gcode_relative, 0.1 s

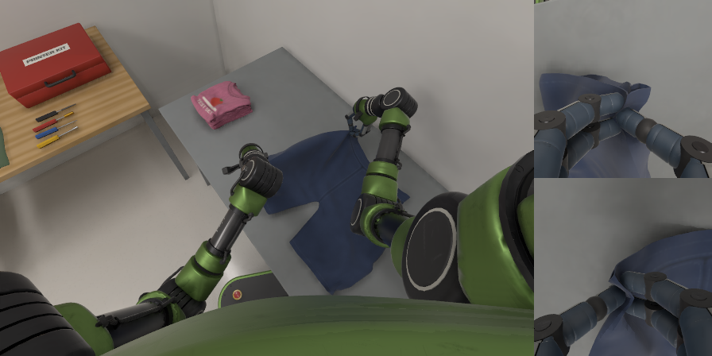R 603 -434 120, 8 4 -100, -90 -43 -9, 0, tips 0 -6 142, 12 6 144, -12 6 144. L 466 -37 189, 27 -1 -96, 96 12 26, 0, tips 0 3 140, 12 -8 144, -12 -7 144. Base. Camera 95 -13 883, 43 -8 -90, -18 -98 0

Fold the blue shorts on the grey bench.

T1 G91 G1 X-4.3 Y-2.2 Z4.2 A0.1 B-0.3 C0.1 S0.0
T2 G91 G1 X-6.9 Y-3.9 Z6.9 A-0.3 B-0.7 C-0.3 S0.0
